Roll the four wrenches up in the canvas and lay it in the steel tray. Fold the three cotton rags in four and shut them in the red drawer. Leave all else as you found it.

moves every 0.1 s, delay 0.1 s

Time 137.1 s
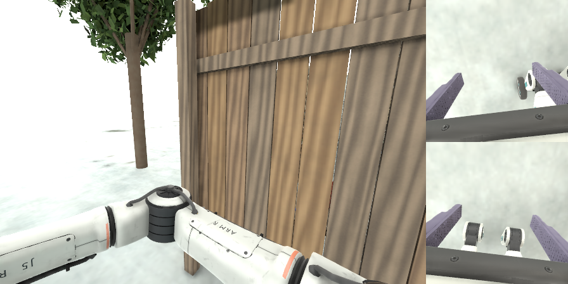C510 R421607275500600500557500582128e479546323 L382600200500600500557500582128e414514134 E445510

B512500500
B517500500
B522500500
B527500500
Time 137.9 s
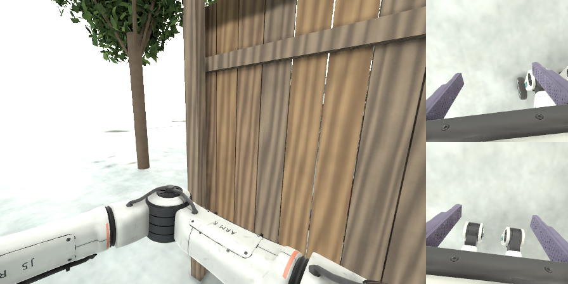C510 R421607275500600500557500582128e479546323 L382600200500600500557500582128e414514134 E445510

B548500500
B552500500
B556500500
B559500500
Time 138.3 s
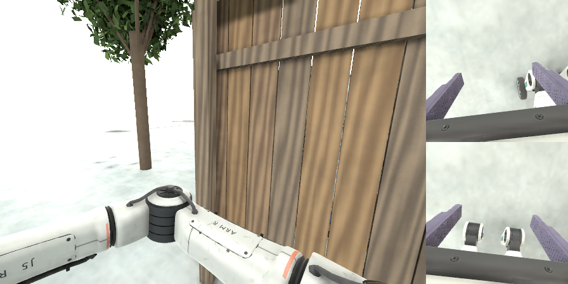C510 R421608275500600500557500582128e479546323 L382600200500600500557500582128e414514134 E445510

B562500500
B564500500
B567500500
B569500499
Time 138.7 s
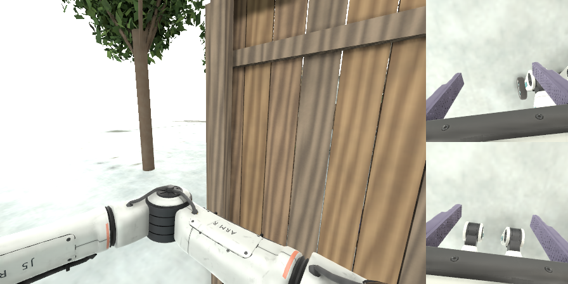C510 R421608275500600500557500582128e479546323 L382600200500600500557500582128e414514134 E445510

B570500499
B572500500
B573500500
B574500500
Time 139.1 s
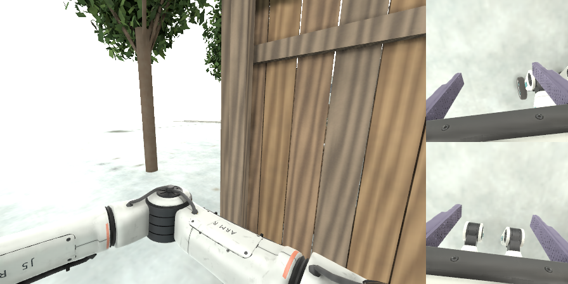C510 R421608275500600500557500582128e479546322 L382600200500600500557500582128e414514134 E445510

B574500500
B574500500
B573500500
B573500500
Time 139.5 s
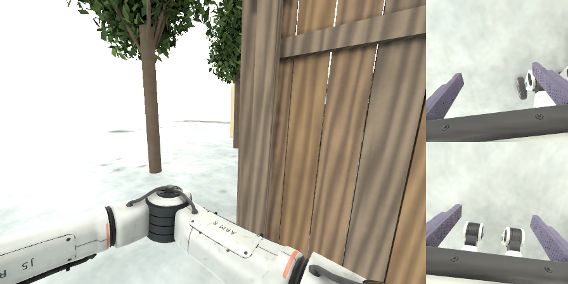C510 R421608275500600500557500582128e483546320 L382600200500600500557500582128e417514132 E445510

B572500500
B570500499
B568500499
B567500500
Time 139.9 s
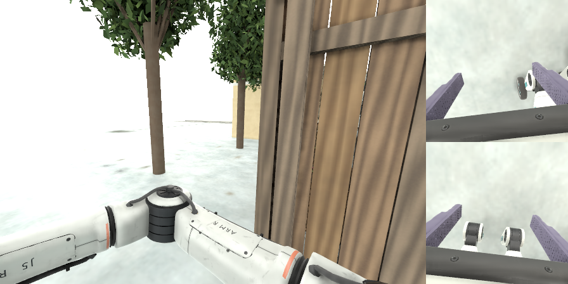C510 R421608275500600500557500582128e482546320 L382600200500600500557500582128e417514132 E445510

B565500500
B562500500
B558500500
B555500500
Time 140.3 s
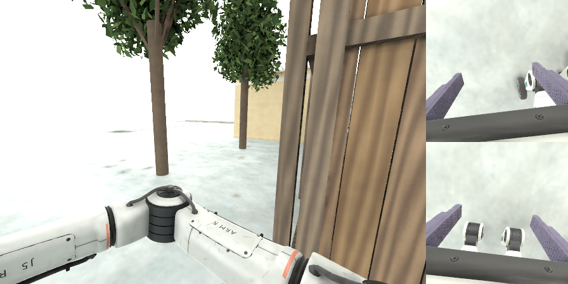C510 R421608275500600500557500582128e479546322 L382600200500600500557500582128e414514134 E445510

B551500500
B548500500
B544500500
B540500500
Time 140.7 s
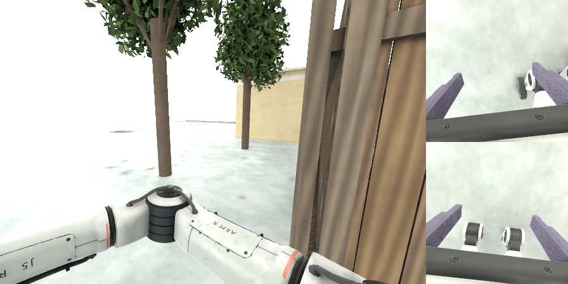C510 R421608275500600500557500582128e479546322 L382600200500600500557500582128e414514134 E445510

B535500500
B530500500
B526500500
B521500500
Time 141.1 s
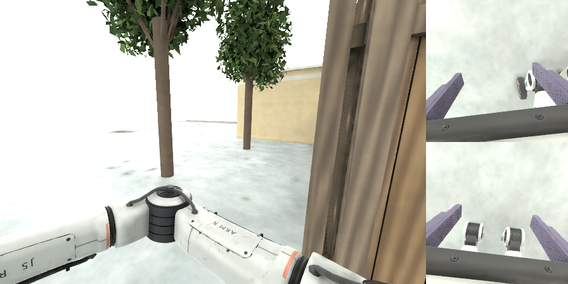C510 R421608275500600500557500582128e479546322 L382600200500600500557500582128e414514134 E445510

B516500500
B511500500
B506500500
B503500499
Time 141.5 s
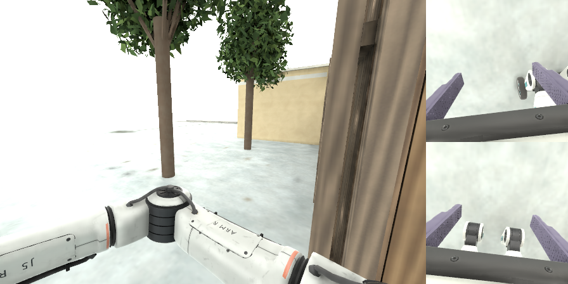C510 R421608275500600500557500582128e479546322 L382600200500600500557500582128e414514134 E445510

B505500496
B511500493
B518500489
B524500485
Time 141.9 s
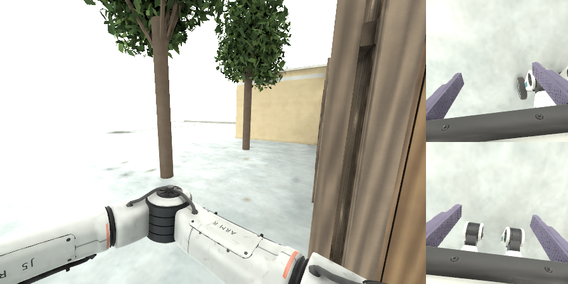C510 R421608275500600500557500582128e479546323 L382600200500600500557500582128e414514134 E445510

B529499481
B535499478
L500500501 B541499475
B546499471
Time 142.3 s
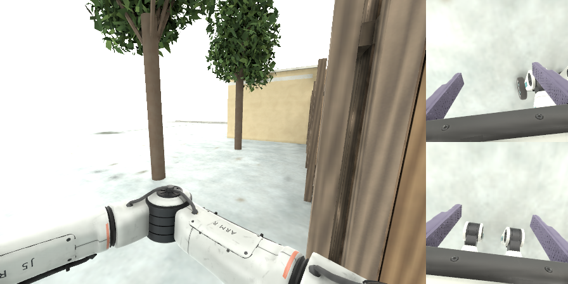C510 R421607275500600500557500582128e479546323 L382600200500600500557500582128e414514134 E445510

B550499468
R501500501 B554498465
B558498463
B561498461
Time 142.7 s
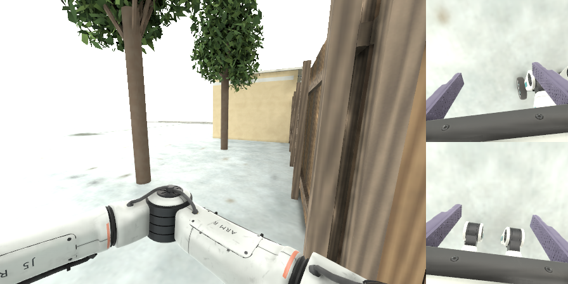C510 R422607275500600500557500582128e479546323 L382600200500600500557500582128e414514135 E445510

B564498459
B567497457
L500500501 B570497455
B571497455
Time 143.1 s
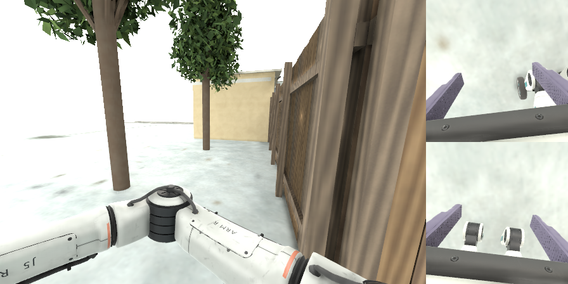C510 R422607275500600500557500582128e479546323 L382600200500600500557500582128e414514135 E445510

B572497454
L500500500 B573497454
B573497453
B572497454
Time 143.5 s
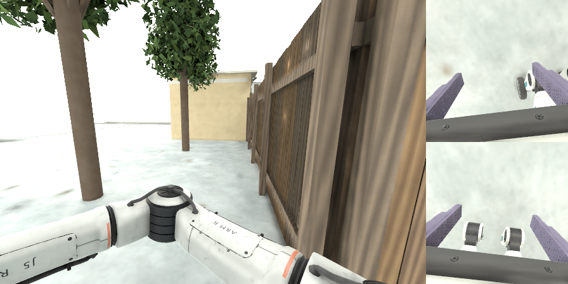C510 R422608275500600500557500582128e480546323 L382600200500600500557500582128e414513135 E445510

B571497454
R500500500 B570497455
B568497457
B565497459
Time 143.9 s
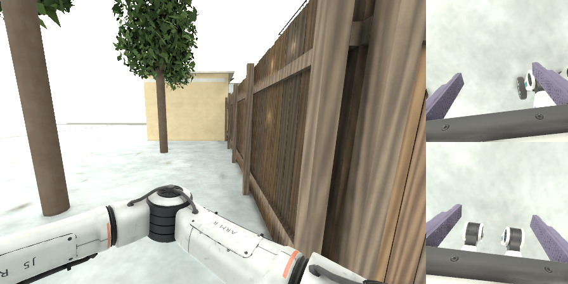C510 R422608275500600500557500582128e481546320 L382600200500600500557500582128e418513131 E445510

B562498461
B558498462
B555498465
B550498468
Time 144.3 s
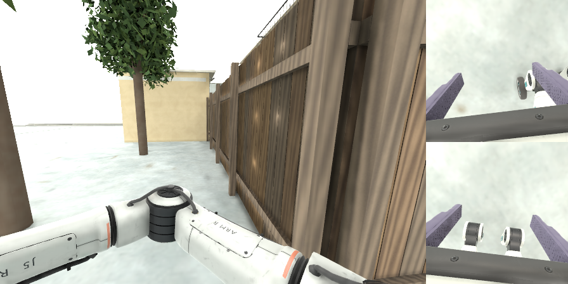C510 R422608275500600500557500582128e479546323 L382600200500600500557500582128e414513135 E445510

B546499471
B541499474
B536499477
B530499480
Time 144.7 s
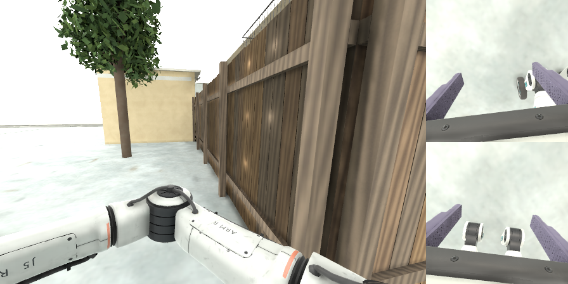C510 R422608275500600500557500582128e480546323 L382600200500600500557500582128e414513135 E445510

B524500484
R500500499 L500500498 B518500489
B512500493
B506500496
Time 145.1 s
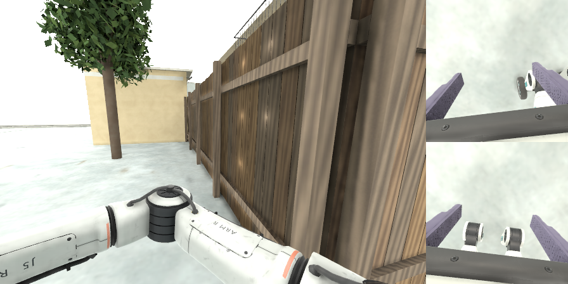C510 R422608275500600500557500582128e479546322 L382600200500600500557500582128e414514134 E445510

hold
hold
hold
hold
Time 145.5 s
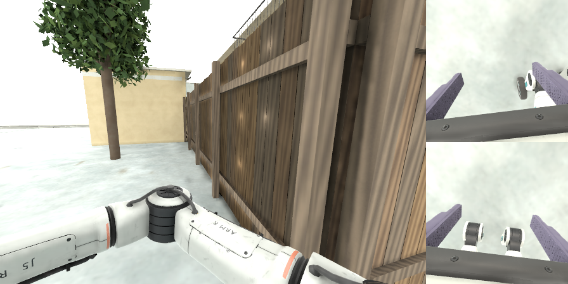C510 R421608275500600500557500582128e479546322 L382600200500600500557500582128e414514134 E445510

hold
E510500
E535500
E568500
E600500
E620500
